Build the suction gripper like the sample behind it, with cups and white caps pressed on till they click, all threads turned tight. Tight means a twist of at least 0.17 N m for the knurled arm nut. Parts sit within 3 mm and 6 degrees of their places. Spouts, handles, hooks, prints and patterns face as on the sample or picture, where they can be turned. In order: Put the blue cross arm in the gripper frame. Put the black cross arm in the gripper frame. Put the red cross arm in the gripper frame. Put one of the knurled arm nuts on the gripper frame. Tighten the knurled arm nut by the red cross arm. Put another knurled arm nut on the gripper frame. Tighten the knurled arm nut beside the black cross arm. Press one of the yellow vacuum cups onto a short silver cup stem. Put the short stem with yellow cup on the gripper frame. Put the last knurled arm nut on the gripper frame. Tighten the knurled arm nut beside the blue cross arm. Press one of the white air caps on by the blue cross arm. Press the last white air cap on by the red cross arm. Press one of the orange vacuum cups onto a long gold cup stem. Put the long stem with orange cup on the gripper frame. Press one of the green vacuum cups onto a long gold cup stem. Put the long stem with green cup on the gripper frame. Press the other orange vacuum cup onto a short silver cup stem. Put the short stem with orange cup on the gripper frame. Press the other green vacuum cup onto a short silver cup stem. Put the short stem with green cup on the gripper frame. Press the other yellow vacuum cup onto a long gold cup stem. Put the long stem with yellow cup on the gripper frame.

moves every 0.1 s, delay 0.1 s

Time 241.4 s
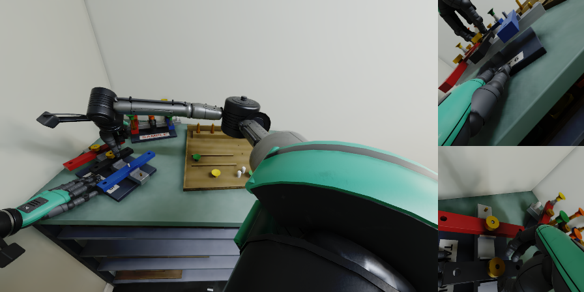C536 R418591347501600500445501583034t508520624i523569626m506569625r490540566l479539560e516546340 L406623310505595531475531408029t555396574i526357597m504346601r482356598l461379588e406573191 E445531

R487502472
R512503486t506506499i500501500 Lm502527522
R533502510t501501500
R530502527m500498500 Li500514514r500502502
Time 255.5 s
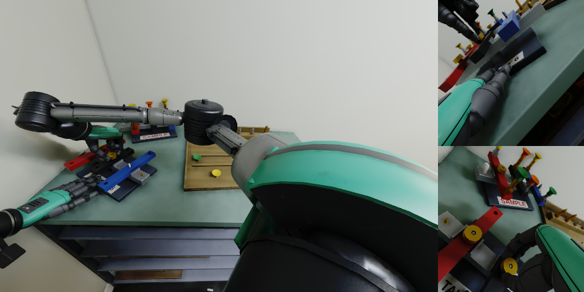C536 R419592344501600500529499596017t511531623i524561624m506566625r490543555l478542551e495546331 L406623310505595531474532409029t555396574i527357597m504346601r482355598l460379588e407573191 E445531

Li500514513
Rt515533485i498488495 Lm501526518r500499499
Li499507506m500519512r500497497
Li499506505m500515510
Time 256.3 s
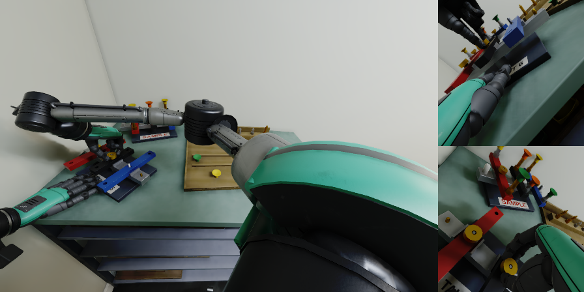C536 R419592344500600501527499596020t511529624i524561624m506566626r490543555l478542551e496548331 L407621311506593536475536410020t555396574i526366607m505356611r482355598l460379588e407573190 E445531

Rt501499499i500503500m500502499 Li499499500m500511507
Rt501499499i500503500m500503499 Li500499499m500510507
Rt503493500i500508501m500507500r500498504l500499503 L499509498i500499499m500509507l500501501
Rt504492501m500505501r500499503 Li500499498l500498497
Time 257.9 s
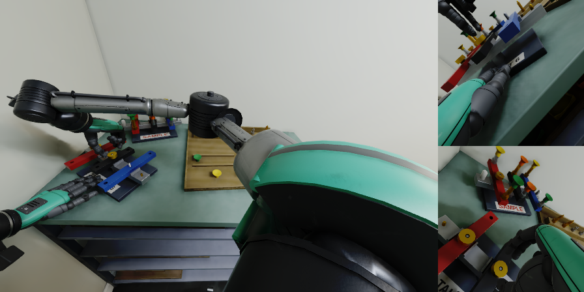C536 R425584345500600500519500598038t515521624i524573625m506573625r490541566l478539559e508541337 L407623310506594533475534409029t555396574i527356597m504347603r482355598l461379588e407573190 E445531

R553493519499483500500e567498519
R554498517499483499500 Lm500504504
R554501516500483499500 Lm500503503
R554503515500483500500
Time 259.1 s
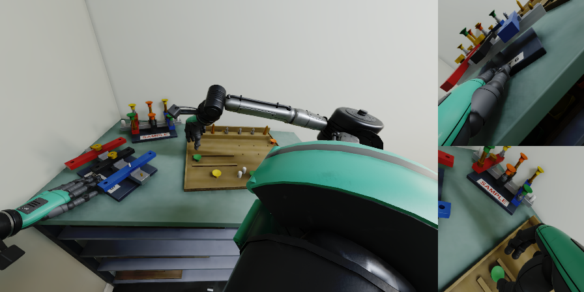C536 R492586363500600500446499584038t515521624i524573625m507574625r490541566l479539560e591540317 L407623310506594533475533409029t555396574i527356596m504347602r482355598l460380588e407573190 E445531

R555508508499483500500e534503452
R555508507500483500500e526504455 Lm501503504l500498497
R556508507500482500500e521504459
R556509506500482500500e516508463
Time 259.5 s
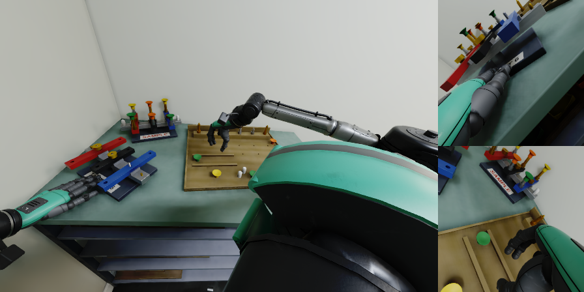C536 R516589366500600500427500569038t515521624i524573625m507574625r490541566l479539560e603542298 L407623310505594533475533409030t555396574i527356596m504346602r482355598l461379588e407573190 E445531

R555508505500482500500e511511470 Lm501503504
R555510504500482499500e507513477 Lm501502502
R555509504500482499500e504515483
R556511502500482500500 Lm501504504
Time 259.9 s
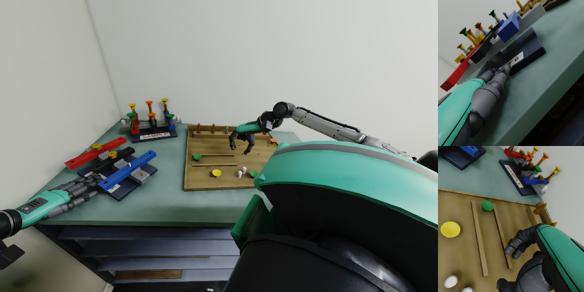C536 R539593368500600500412500548038t515521624i524573625m507574625r490541566l479539560e607547288 L406623310505594533475533409029t555396574i527356596m505346602r482355597l461380588e407573190 E445531

R555511501500482500500 Lm500504504
R554510500500482499500 Lm500503502
R553511500500483499500
R544510499500486499500
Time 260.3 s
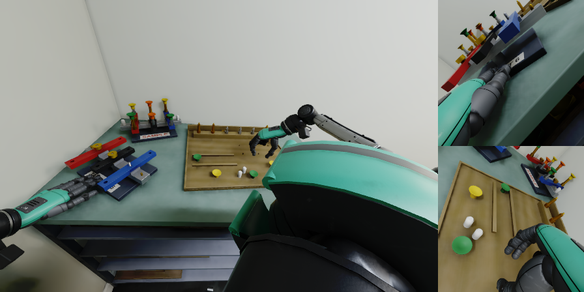C536 R563597368499600500403499525038t515521624i524573625m507574625r490541566l479539560e607551285 L407623310505594533475533409029t555396574i527356597m504348604r482355597l461380588e407573190 E445531

R532509499500489499500 Lm501502501
R516505500500493499500 Lm501501500
R505502500 Lm501500499
Lm501499497
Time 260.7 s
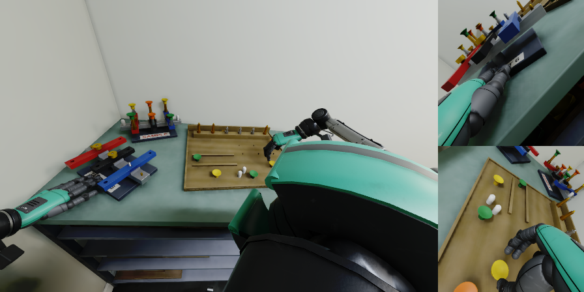C536 R574600367499600500401500511038t515521624i524573625m507574625r490541566l479539560e607552286 L407623310505594533475533409029t555396574i527356597m504347603r482355597l461379588e407573190 E445531

Lm500499496
Lm500498496
Lm500498495
R500499501 Lm500500497
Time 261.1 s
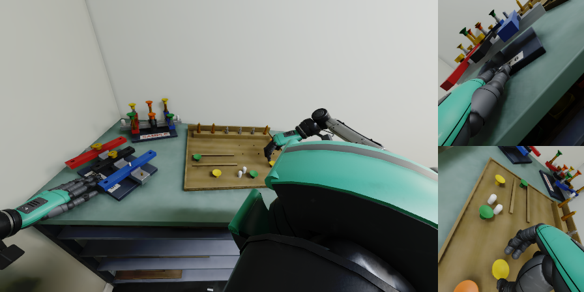C536 R574600367500600500401500511038t515521624i524573625m507574625r490541566l479539560e607552286 L407623309505594532475533409030t555396574i527355596m505345599r482355597l461379588e407573190 E445531

Lm500501502
Li499501501m500502504
Lm500503505
Li499502502m500502503
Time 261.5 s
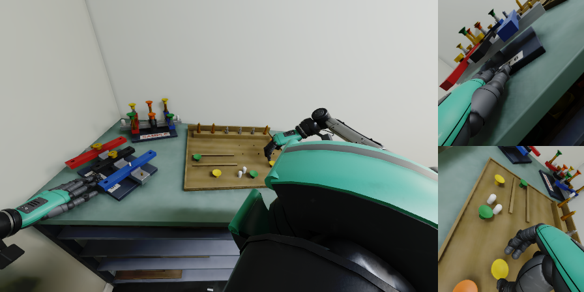C536 R574600367500600500401500511038t515521624i524573625m507574625r490541566l479539560e607552286 L407623309505595532474532409031t555396574i527355595m504345599r482355597l461379588e407573190 E445531

Lm500501502
R500502500500500501500 Li500502502m500500501
R501508499500500502500 Lm500502502
R501513499500500502500 Li500502503m500503503
R500514500
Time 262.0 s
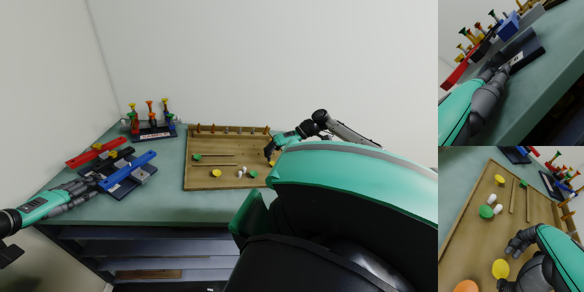C536 R574602367498600500401498511038t515521624i524573625m507574625r490541566l479539560e607553286 L407623309505595532474532409030t555396574i527356596m504345600r482355597l461379588e407573190 E445531

R500511500 Lm500502503l500501501
Li500502502m500503504l499498497
hold
Li500502502m500503504
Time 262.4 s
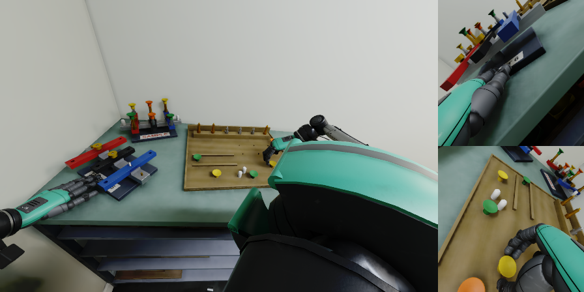C536 R574606367498600500401498511038t515521624i524573625m507574625r490541566l479539560e607554286 L407623310505594532474533409030t555396574i527356597m504346601r482355597l461380589e407573190 E445531

Li500502502
R500500500t500505500i500495500m500495500 Lm500503504
Rt500510500i500490500m500490500 Ll500498497
Rt500511500i500488500m500488500 Lm500504504
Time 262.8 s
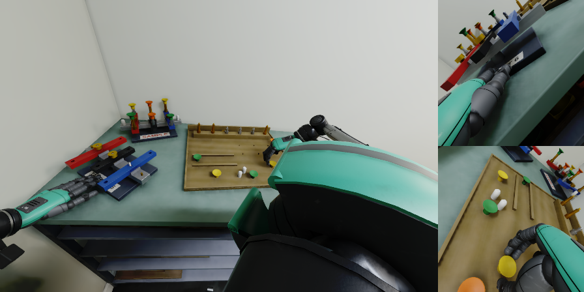C536 R574606367498600500401498511030t515524624i524569625m507570625r490541566l479539560e607554286 L407623310505594532474533409029t555396574i527357597m504346602r482355597l460379588e407573190 E445531

Rt500505500i500491500 Lm500505505
Rt501504499i499500499m500500499l500500499
Rt501508498i499500499m499500498r500500497l500500497 Lm500503503
Rl501500497
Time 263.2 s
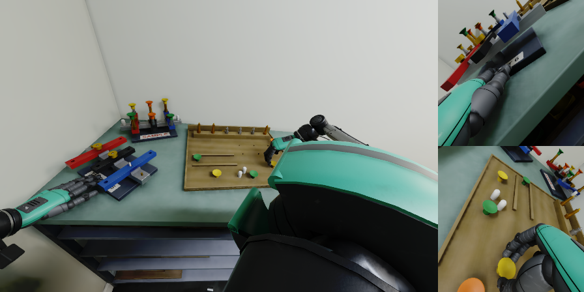C536 R574606367498600500401498511029t515524625i524568626m507568626r490541565l479539559e607554286 L407623310505594533474533409029t555396574i527357597m504346602r482355597l461380588e407573190 E445531

Rt501511498i499494499m500494499
Rr500500497l501501497
hold
hold
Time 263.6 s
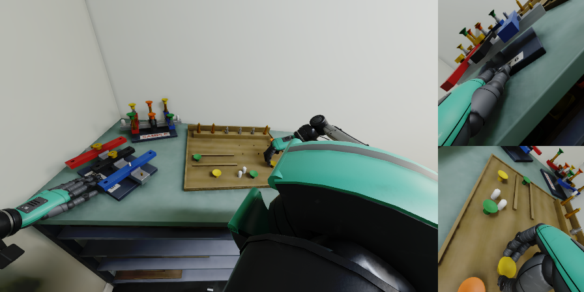C536 R574605367498600500401498511028t515525625i524568626m507568626r491541561l479540555e607554286 L407623310505594532474533409029t555396574i527357597m504346601r482355597l461380588e407573190 E445531

R498492502500502500500t501510498r500500497l500500498
R493483507500504500500
R482480519500509500500 Lm500504504
R471482531500514500500r499501499l500501499
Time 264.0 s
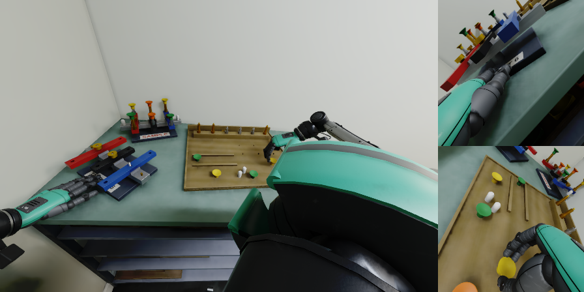C536 R571600371498600500402498518028t515525625i524567626m507568626r491540559l479540553e606552288 L407623310505594532475533409029t555396574i527357597m504346602r482355597l461380588e407573190 E445531

R465485537500517499500
R463486539500518499500
R463486539500519499500r500501499e489494529
R463486539501519500500e487494530 Lm501504505
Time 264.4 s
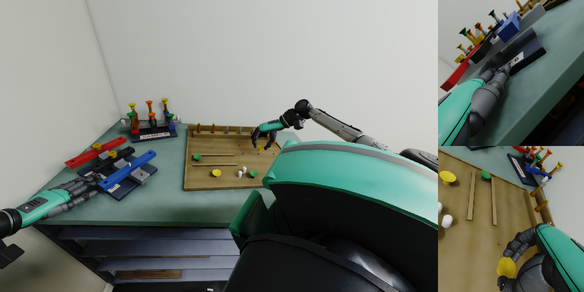C536 R556594386499600499409499542028t515525625i524567626m507568626r490541558l479541552e602549300 L407623310505594532474533409029t555396574i527357597m504347601r482355597l461379588e407573190 E445531

R464487539501518500500
R464489539500518499500
R463489540500519499500
R462489540501519499500
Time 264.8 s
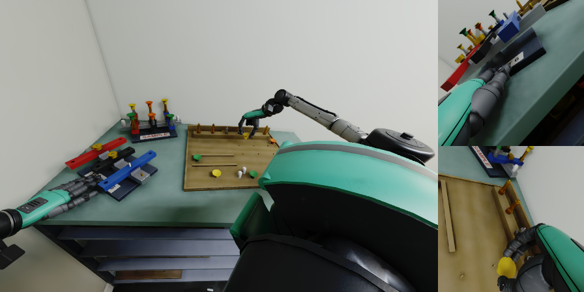C536 R541589403499600499423500564028t515525625i524567626m507568626r490542557l479541552e595544313 L407623310505594533475533409029t555396574i527357597m505347602r482355597l461379588e407573190 E445531

R463489540501518499500 Li500501501m500504504
R465491538501517499500
R472495531501515499500
R480498523501511500500
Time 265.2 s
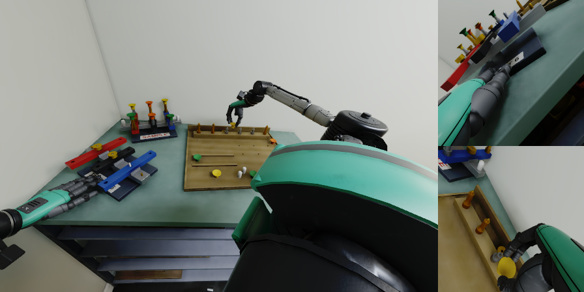C536 R527586418500600499441500581028t515525625i524567626m507568626r490542557l479541552e583542326 L407623310505594533475533409029t555396574i527357597m505347602r482355597l461379588e407573190 E445531

R490499512501506500500
R496499504
R500500501
hold
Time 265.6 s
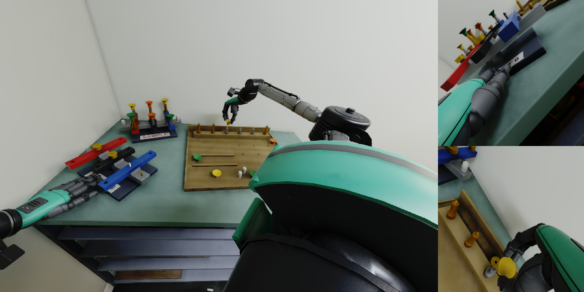C536 R524586421500600500445500584028t515525625i524567626m507568626r490542557l479541552e579542328 L407623310505594533475533409029t555396574i527357597m504347602r482355597l461379588e407573190 E445531

Lm500504505l500501500
R499502500 Ll499498497
R499504499
R498506499
R499506499 Lm500504504
